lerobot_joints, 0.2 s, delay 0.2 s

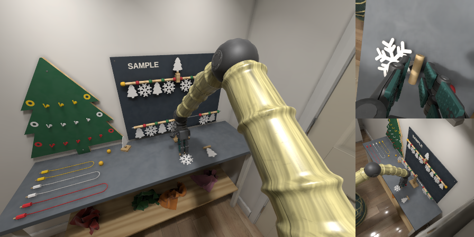R joints 125 -2 12 85 -13 -55 94, 796 -115 37, -22 -6 -97, 94 24 -23, 27. Torso joints 560. Base. Head -6 30. Camera 140 -10 653, 86 -9 -50, -10 -99 0
{"j1.pos": 125.1, "j2.pos": -1.5, "j3.pos": 11.8, "j4.pos": 84.8, "j5.pos": -12.6, "j6.pos": -54.8, "j7.pos": 93.6, "grip.pos": 24, "t1.pos": 560.2, "forward.pos": 0.0, "left.pos": 0.0, "turn_left.pos": 0.0, "pan.pos": -6.0, "tilt.pos": 30.2}

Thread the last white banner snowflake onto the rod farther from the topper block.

{"j1.pos": 124.3, "j2.pos": -1.6, "j3.pos": 11.8, "j4.pos": 84.4, "j5.pos": -12.7, "j6.pos": -54.7, "j7.pos": 93.2, "grip.pos": 24, "t1.pos": 560.2, "forward.pos": -0.1, "left.pos": 0.0, "turn_left.pos": 0.0, "pan.pos": -6.1, "tilt.pos": 30.2}
